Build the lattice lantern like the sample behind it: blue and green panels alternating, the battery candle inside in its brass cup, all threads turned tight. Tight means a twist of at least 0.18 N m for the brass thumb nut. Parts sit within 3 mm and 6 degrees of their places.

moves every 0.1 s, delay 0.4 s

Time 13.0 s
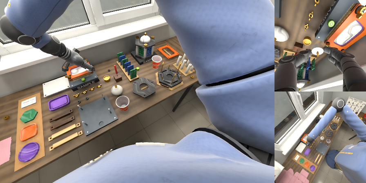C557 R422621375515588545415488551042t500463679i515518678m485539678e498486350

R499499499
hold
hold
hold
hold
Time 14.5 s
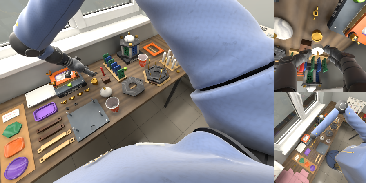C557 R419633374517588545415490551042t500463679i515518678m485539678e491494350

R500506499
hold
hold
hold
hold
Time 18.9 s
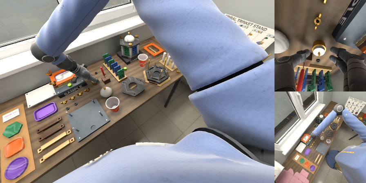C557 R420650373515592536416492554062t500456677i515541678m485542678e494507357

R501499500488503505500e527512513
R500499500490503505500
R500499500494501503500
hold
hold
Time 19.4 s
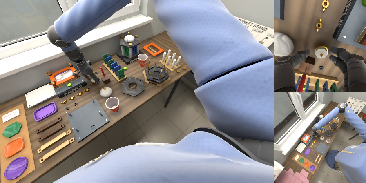C557 R421650371504600508420498561062t500456677i515541678m485542678e513512368

hold
hold
hold
hold
hold
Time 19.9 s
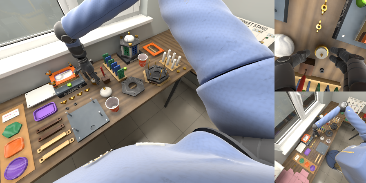C557 R421650371500600500421500562062t500456677i515541678m485542678e519514370

hold
R499499499
hold
hold
R499505499
R499510500
R499507500
R499501500
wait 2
Rt500506500i500495500m500495500
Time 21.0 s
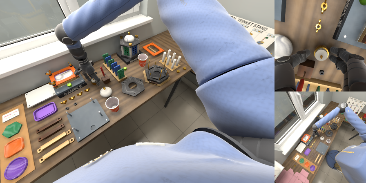C557 R421653371500600500421500562062t500456677i515541678m485542678e518516371

hold
Ri500495500m500494500
Rt500506500i500494500m500494500
Rt500506500i500494500m500494500
Rt500506500i500494500m500494500
Rt500506500i500494500m500494500
Rt500506500i500494500m500494500
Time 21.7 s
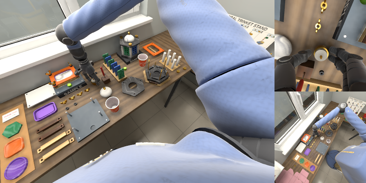C557 R421653372500600500421500562053t500461677i515537678m485537678e518517371

Rt500503499i500498499m500498499
Rt500508497i500495498m500495498
Rt500512496i500492497m500491497
Rt500513496i500491497m500490497
R500493499i500490497
R500483499500501500500i500491498
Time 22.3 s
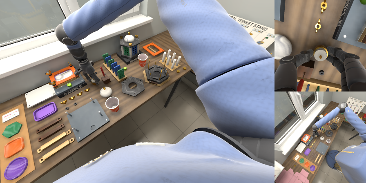C557 R421653372500600501421500562040t500468678i515530679m485531679e518517371

R500468499e504481496
R500453499500501500500e507471494
R502443499500501500500e509466492
R505440499500502499500e513465491
R513442501e520467492
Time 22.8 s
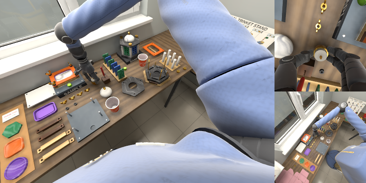C557 R421650372500600501422500562038t500469677i515530678m485530678e519515371

R525449503499502500500e531470495
R539465505499502500500e542479500
R553484507499503499500e551490505
R560497509499503499500e555498506
R562500509e557499504
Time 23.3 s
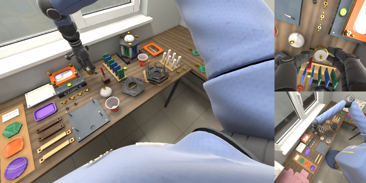C557 R423624372500600501423499564038t500469677i515530678m485530678e527496366

R562500508500502499500e558500502
R560500508500503499500e556501499
R560500508500503499500e556502496
R561500509500502499500e557502494
R561500509500502499500e557503492
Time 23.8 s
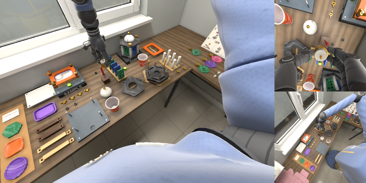C557 R453612376499600500426499567038t500469677i515530678m485530678e555489367

R561500509499503499500e556504489
R561500508499503499500e556505486
R560499508500502499500e555505484
R560499508500502499500e553506482
R560499509500502499500e552508480
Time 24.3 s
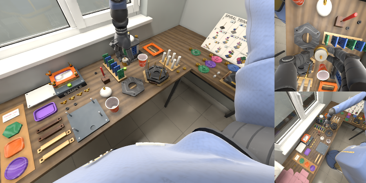C557 R486613382499600501429499571038t500469677i515530678m485530678e587490365

R560503509500502499500e550511479
R557507508500502499500e546513480
R547522506500502499500e534519488
R530541504500502499500e520527500
R514549502501502499500e507529508
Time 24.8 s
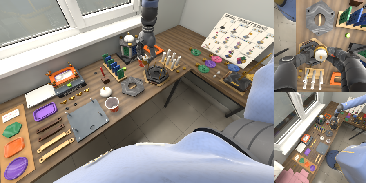C557 R520614387499600500433500574038t500469677i515530678m485530678e618493355

R505544501e500525510
R501532499e499519508
R500522498500501500500
R499513498
R499508499
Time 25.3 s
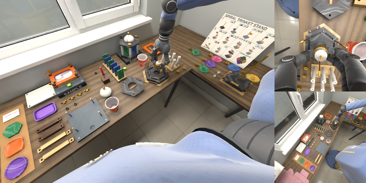C557 R541630391500600500435500576038t500469677i515530678m485530678e633504351

R499504499
R499501499
hold
hold
hold
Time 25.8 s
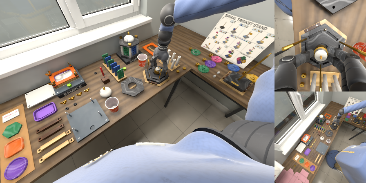C557 R542642391500600500436500577038t500469677i515530678m485530678e632510354

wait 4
R498499500
R497500502
R497500502
R498501501
R499502500
R500503499
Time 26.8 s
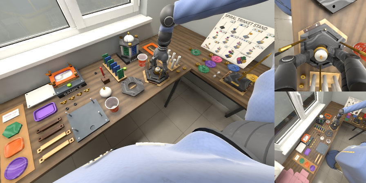C557 R541643391500600500436500577038t500469677i515530678m485530678e632511354

R500503499
R499503499
R499504499
R499504499
R499503499
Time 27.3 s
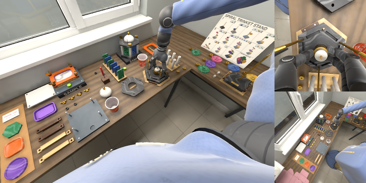C557 R541645392500600500436500577038t500469677i515530678m485530678e631512355

R499502499e503510501
hold
hold
hold
Rt500509497i500493498m500493498
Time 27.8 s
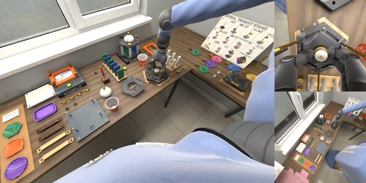C557 R541648392500600500436500577038t500469677i515530678m485530678e630514356

Rt500503499i500498499m500497499
Rt500499500i500501500m500501500
R500497498t500498500i500502500m500502500
R500489499500499500500t500497500i500503500m500503500
R500477500500497500500t500496500i500504500m500504500
R501461502501492500500t500494500i500506500m500505500
R503450506500488501500t500496500e508475486
R507445515500484501500i500503500e509473484
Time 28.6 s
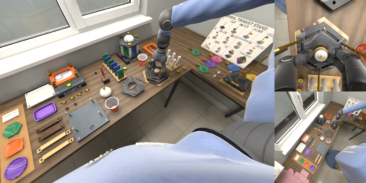C557 R541648392500600500436500577041t500467677i515531678m485532678e631515355

R511447524500481501500e506476486
R516456535500479501500e503482490
R520466544500478501500e500487494
R524477550501478501500e496493499
R524487552501478501500e492497504
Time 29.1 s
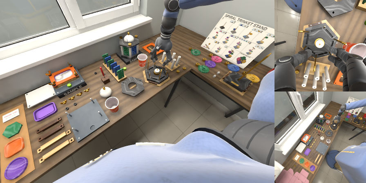C557 R544624397498600501421498562053t500461677i515537678m485537678e635505349

R523505548502479501500e489504510
R519522541502481501500
R513532527502485500500
R506533512502490500500e502531512
R501526503502494500500e506530508
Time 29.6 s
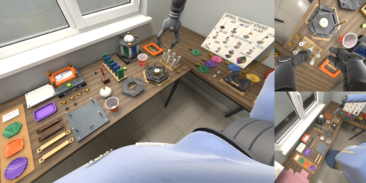C557 R555611423494600500403495525053t500461677i515537678m485537678e634497346

R500519500502496500500e503518505
R499511498
R498506498
R499502499
hold
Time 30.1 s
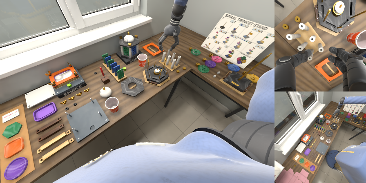C557 R561627433493600500400493503053t500461677i515537678m485537678e632508352

hold
hold
hold
hold
hold
hold
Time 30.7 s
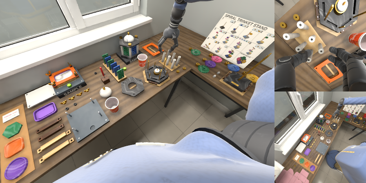C557 R561630433493600501400493502053t500461677i515537678m485537678e633510353

hold
hold
R499498498
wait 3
R499505500t500509500i500492500m500492500
R498513500t500512500i500488500m500488500
R498516499t500512500i500488500m500488500
R499513499t500502500i500499500m500499500e500516505
R499507499500500500500t500506498i500496499m500496499
Rt500502500i500499500m500499500
Rt500506498i500495499m500495499
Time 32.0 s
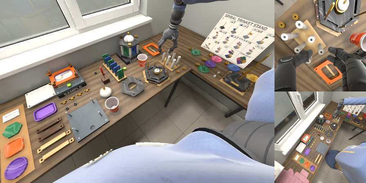C557 R560633433493600501400493502041t500468677i515532678m485532678e633511354

Rt500508498i500493499m500493499
Rt500503501i500496501m500496501
Rt500501502i500497501m500497501
Rt500501502i500497501m500497501
Rt500504500i500495500m500495500
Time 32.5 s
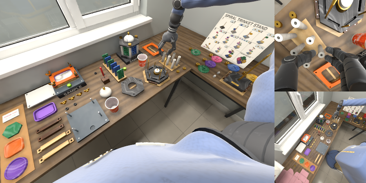C557 R560637433493600500400493502027t500476676i515525678m485525678e633515354

Rt500505500i500495500m500495500
Rt500505500i500495500m500495500
Rt500499500i500495500m500500499
Rt500499500i500495500
Ri500495500
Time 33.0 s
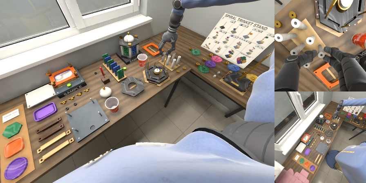C557 R560637433493600500400493502015t500481677i515519678m485519678e633515354

Ri500498500
Rt500507497i500497498m500496499
Rt500510496i500495497m500494498
R499497499t500508497i500496498m500495499
R500488499t500507497i500495498m500494498
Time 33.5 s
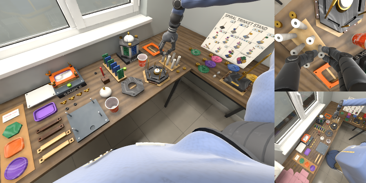C557 R560637433493600500400493502011t500481677i515513678m485518678e633515354

R498478498t500508497i500494498m500493498
R492468490t500509497m500492498
R483464481i500493497m500492497
R472466470t500511496i500492497m500491497e499484495
R464473461t500512495i500491496m500490496e496486497
